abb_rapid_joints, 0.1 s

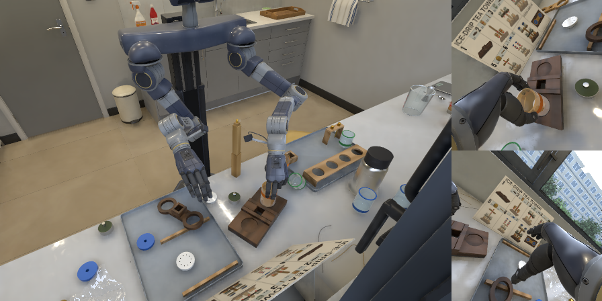R joints -54 32 68 117 -4 -70 -30, 541 -200 191, 42 0 -91, 91 2 42, 96, tips 15 -12 123, 21 106 124, 4 106 125, -13 107 122, -28 104 102. L joints 28 63 -78 81 49 -61 19, 581 48 99, 0 0 -100, -85 52 0, 50, tips 15 -12 124, 24 -77 125, 6 -78 125, -10 -42 56, -22 -41 51. Torso joints 588. Base. Camera 1054 -371 800, -68 35 -64, 46 89 -1
T_ROB_R: MoveAbsJ [-54.1,31.8,68.4,117.2,-4.3,-69.8,-29.9], vmax, fine, tool0;
T_ROB_R: g_MoveTo 96.0;
T_ROB_R: Set_thumb [15.0,-12.1,123.0];
T_ROB_R: Set_index [21.1,105.7,124.2];
T_ROB_R: Set_middle [4.0,106.4,125.3];
T_ROB_R: Set_ring [-12.5,106.7,121.6];
T_ROB_R: Set_little [-28.1,104.4,102.2];
T_ROB_L: MoveAbsJ [28.2,62.6,-78.4,80.8,49.4,-60.7,19.2], vmax, fine, tool0;
T_ROB_L: g_MoveTo 50.0;
T_ROB_L: Set_thumb [15.2,-12.2,124.3];
T_ROB_L: Set_index [23.8,-76.9,125.0];
T_ROB_L: Set_middle [6.3,-77.5,125.3];
T_ROB_L: Set_ring [-10.4,-42.2,56.1];
T_ROB_L: Set_little [-22.0,-41.5,50.8];
Set_torso [588.1];
Set_base [0.0,0.0,0.0];

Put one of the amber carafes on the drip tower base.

T_ROB_R: MoveAbsJ [-54.1,31.8,68.4,117.1,-4.3,-69.8,-29.9], vmax, fine, tool0;
T_ROB_R: Set_thumb [14.9,-12.0,123.1];
T_ROB_R: Set_index [21.1,105.6,124.3];
T_ROB_R: Set_ring [-12.6,106.7,121.6];
T_ROB_L: MoveAbsJ [28.3,61.9,-78.6,80.3,48.8,-60.0,19.0], vmax, fine, tool0;
T_ROB_L: g_MoveTo 35.6;
T_ROB_L: Set_thumb [16.3,-35.1,120.4];
T_ROB_L: Set_index [22.6,-66.5,123.1];
T_ROB_L: Set_middle [6.1,-64.9,122.2];
T_ROB_L: Set_ring [-10.6,-42.5,56.0];
T_ROB_L: Set_little [-21.7,-41.4,50.7];
